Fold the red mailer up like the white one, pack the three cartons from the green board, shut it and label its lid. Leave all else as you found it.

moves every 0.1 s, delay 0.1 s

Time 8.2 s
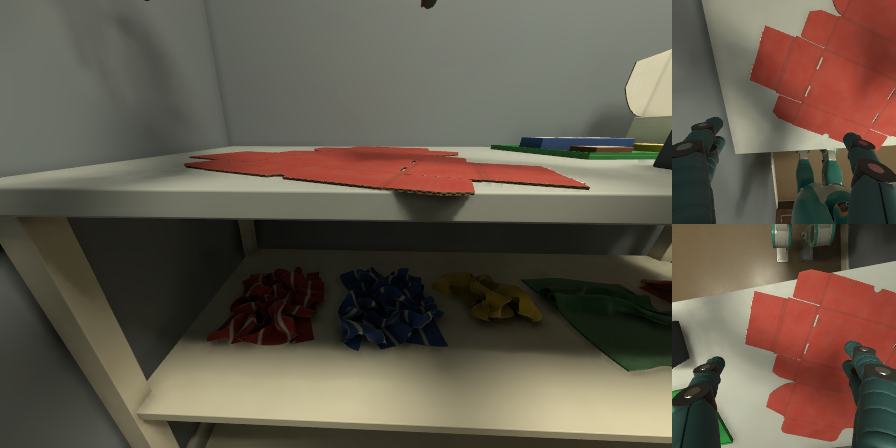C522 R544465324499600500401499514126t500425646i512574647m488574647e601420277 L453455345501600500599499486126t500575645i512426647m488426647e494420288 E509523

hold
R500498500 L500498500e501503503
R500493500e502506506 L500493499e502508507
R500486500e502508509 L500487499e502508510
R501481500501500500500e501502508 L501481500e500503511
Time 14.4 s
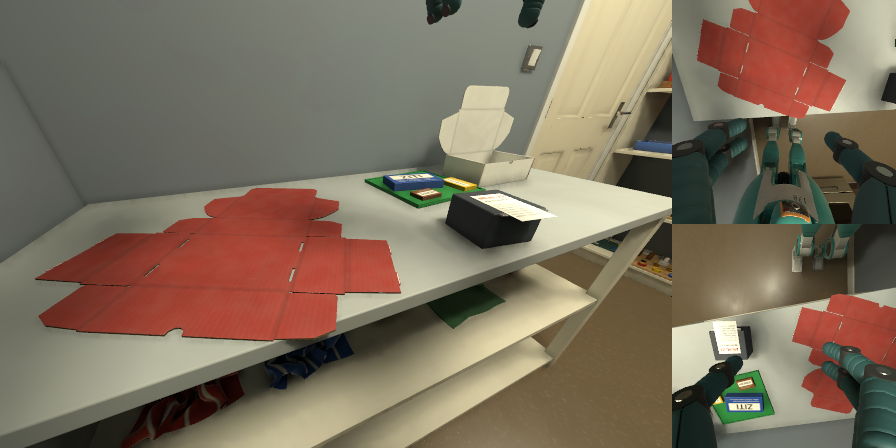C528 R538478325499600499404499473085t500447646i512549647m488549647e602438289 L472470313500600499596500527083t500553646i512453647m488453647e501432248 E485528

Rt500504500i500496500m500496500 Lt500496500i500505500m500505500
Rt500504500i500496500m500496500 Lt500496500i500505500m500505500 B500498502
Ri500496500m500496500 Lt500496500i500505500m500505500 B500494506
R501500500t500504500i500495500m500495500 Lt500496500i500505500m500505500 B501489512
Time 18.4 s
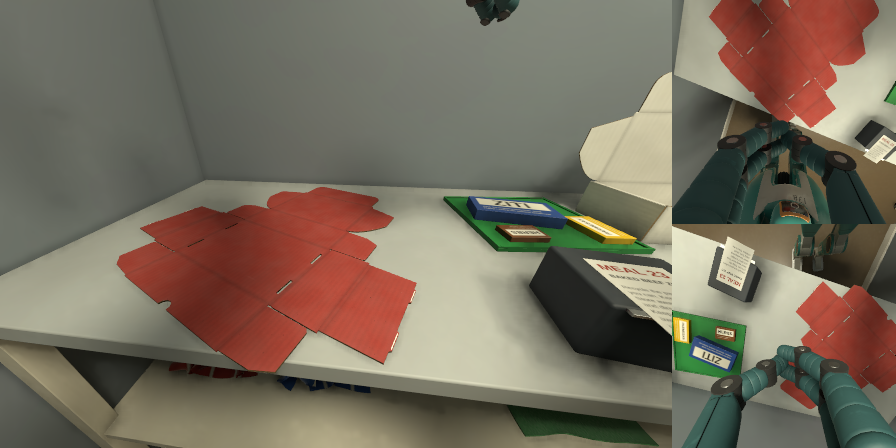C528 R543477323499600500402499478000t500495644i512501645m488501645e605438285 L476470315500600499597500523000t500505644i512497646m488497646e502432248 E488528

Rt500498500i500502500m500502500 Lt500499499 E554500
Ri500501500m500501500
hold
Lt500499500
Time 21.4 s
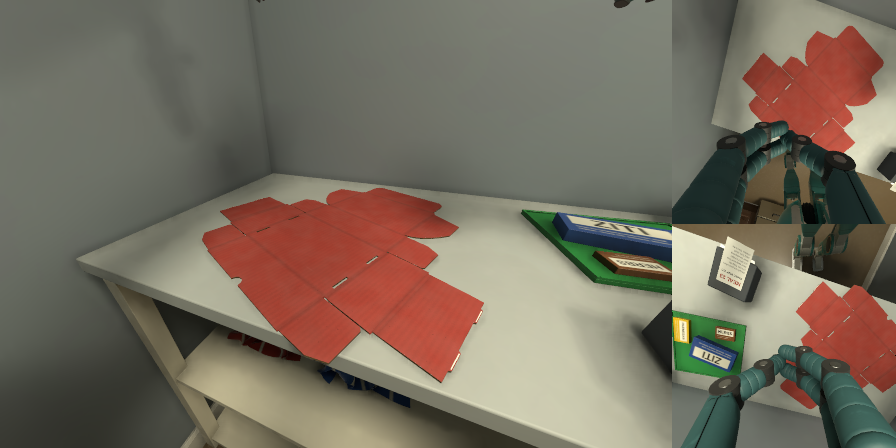C528 R563477312499600500400499499000t500493644i512502646m488502646e615438261 L474464356497599514600504491000t500505645i512497646m488497646e461434280 E500528

L492493541520516508500e502503500
L491489545522517511500e503504501
L490483548524518514500e504504501
L491473549526520518500e505503500
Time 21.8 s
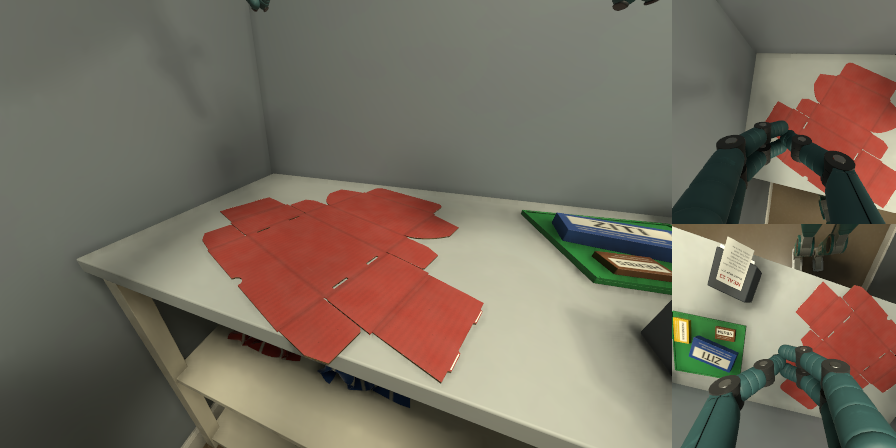C528 R563478312499600500400499499000t500493644i512502646m488502646e615438261 L469459377489587549591528471000t500505645i512496646m488496646e463436280 E500528

L494465547527521522500e505504500
L497458544528521525500e506505500
L502451540529520528500e507506500
L507445534529519531500e507506500
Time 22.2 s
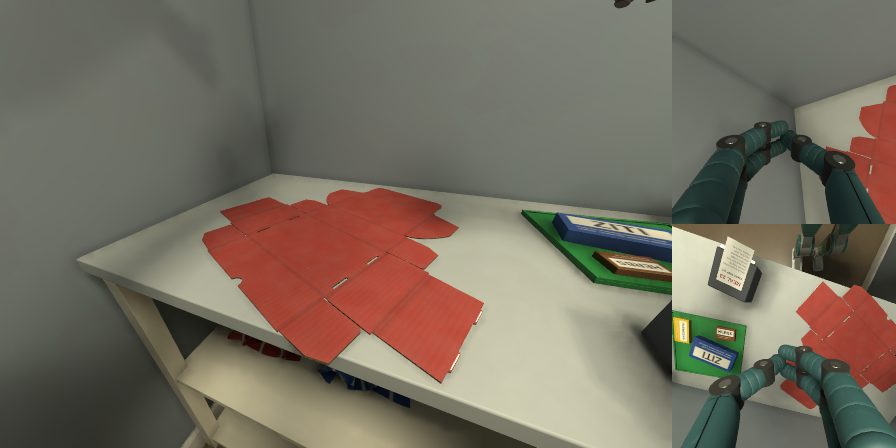C528 R563477312499600500400499499000t500493644i512502646m488502646e615438261 L467440396483554582563571467000t500505645i512496646m488496646e464438280 E500528

L514443527528518533500e508507501
L520441519528516533500e509507500
L526442511527514533500e508507500
L530444503527512532500e507506500
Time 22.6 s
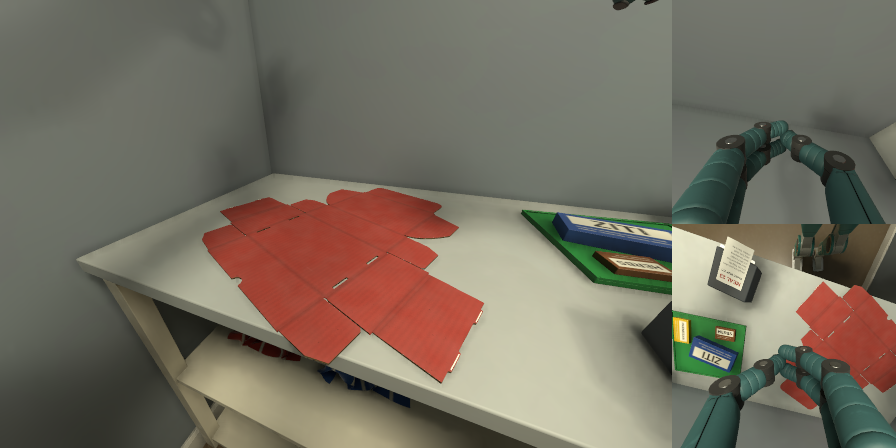C528 R563477312499600500400499499000t500493644i512502646m488502646e615438261 L475414405488509599513599493000t500505645i512496646m488496646e467440280 E500528

L533452497525510530500e507508500
L534455492524508528500e507506500
L534465489521506524500e506507500
L531472488518505520500e505506500
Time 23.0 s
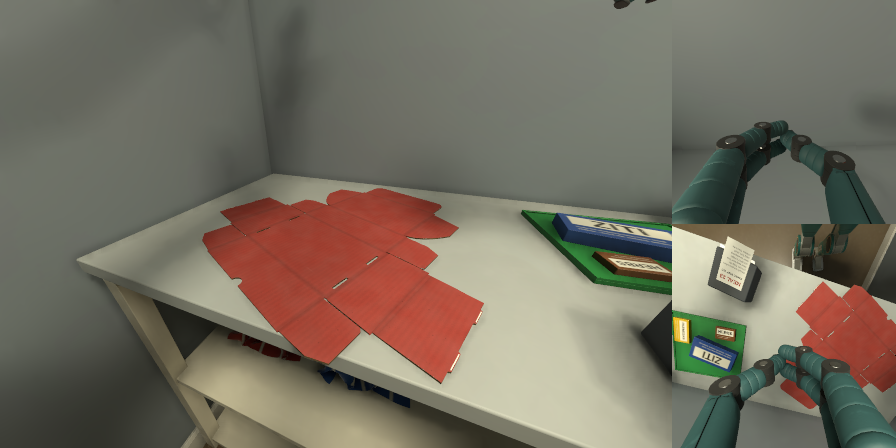C528 R563478312499600500400499499000t500493644i512502646m488502646e615438261 L490394402504473596473592527000t500505645i512496646m488496646e470442280 E500528

L527476487516504517500e503504500
L522483488513503513500
L515489491509502509500
L508495496505501505500
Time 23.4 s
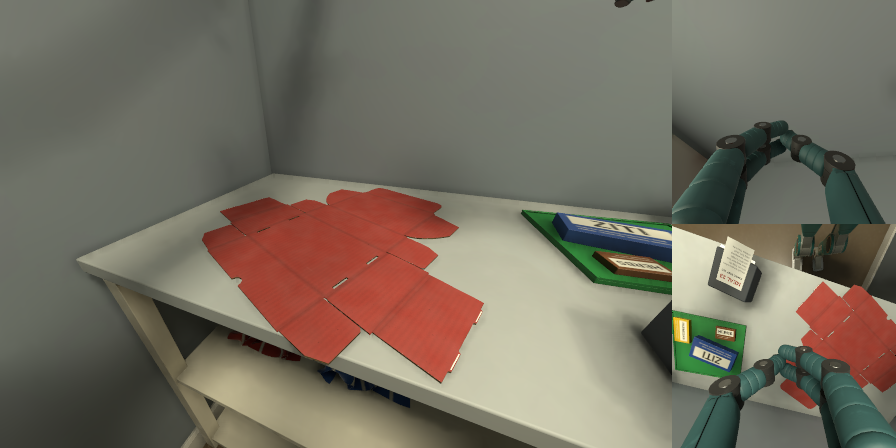C528 R563477312499600500400499499000t500493644i512502646m488502646e615438261 L500385396515457589456578545000t500505645i512496646m488496646e472444280 E500528

L503498499
hold
L500500500500500500500
Lt500499499i500502500m500502500
hold
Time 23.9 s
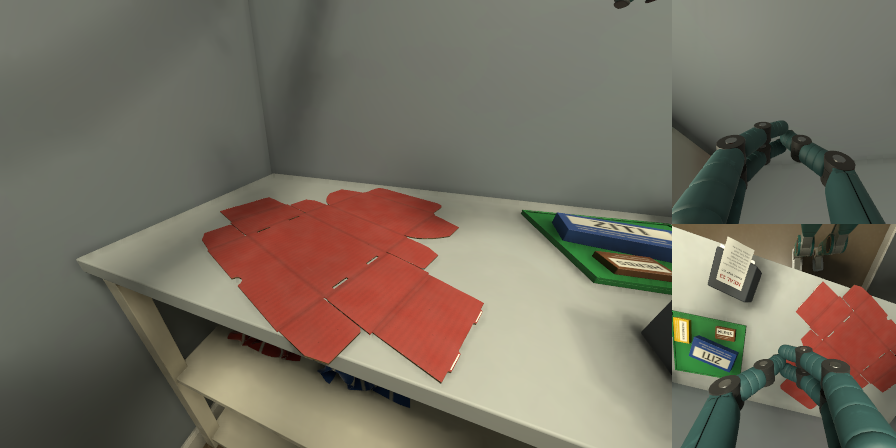C528 R563477312499600500400499499000t500493644i512502646m488502646e615438261 L501385396516456588455576547000t500505645i512497647m488497647e472444280 E500528

hold
L499501501
Lt500500499i500501499m500501499
hold
Lt500499499
Lt500498500i500501500m500501500
hold
L499500500
L496497500502499502500
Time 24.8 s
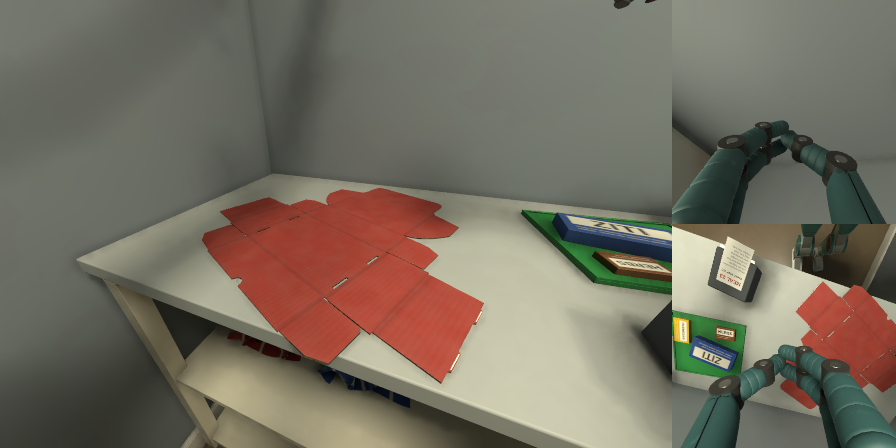C528 R563477312499600500400499499000t500493644i512502646m488502646e615438261 L500385396516456588455576546000t500505645i512497646m488497646e472444280 E500528

L491492499504497505500t500499499
L485487497507495508500
L481482495511493511500
L477478493513491515500
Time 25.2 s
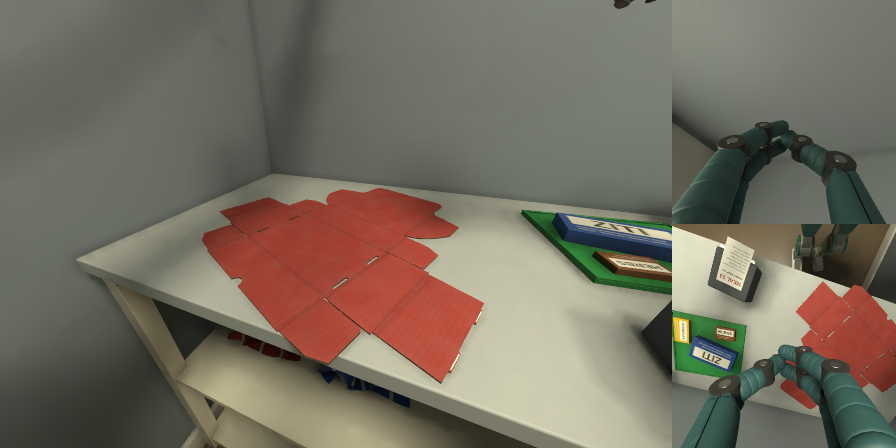C528 R563477312499600500400499499000t500493644i512502646m488502646e615438261 L496381395515450585446568549000t500505644i512497647m488497647e469445282 E500528

L476474490515489519500
L477474486518487523500
L481476483519486527500
L487479481520485531500
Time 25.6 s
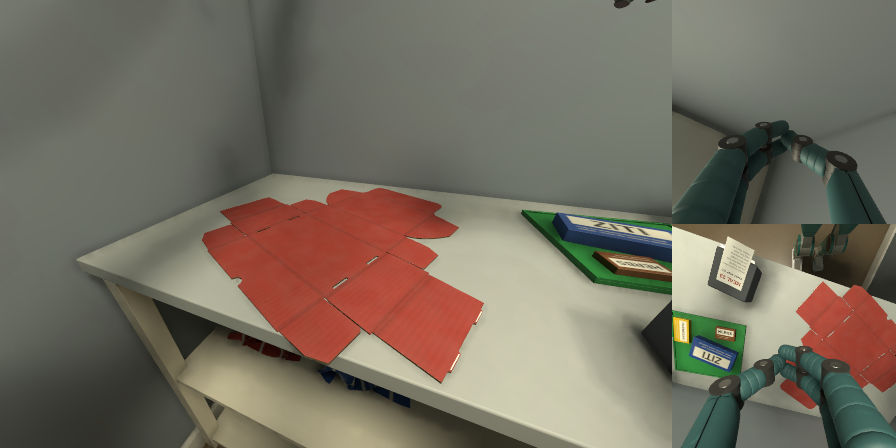C528 R563477312499600500400499499000t500493644i512502646m488502646e615438261 L486370390518436575421535550000t500505644i512497646m488497646e462447284 E500528

L494485479521485535500
L502494479521484538500
L511506480521484541500e473513506
L519520483520485544500e470513505
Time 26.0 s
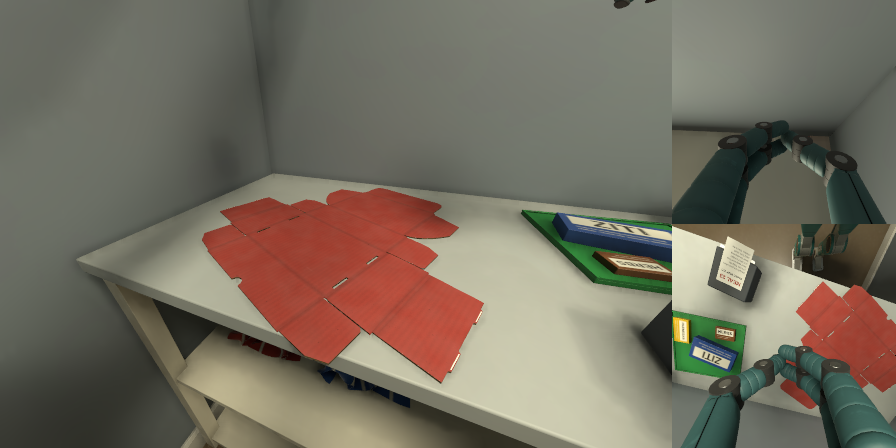C528 R563477312499600500400499499000t500493644i512502646m488502646e615438261 L486365380539431561408474529000t500505644i512497646m488497646e451452287 E500528

L524536488519487547500e470514504
L527553494517488549500e471515503
L526571499515489552500e469516502
L521584501513492553500e469515499
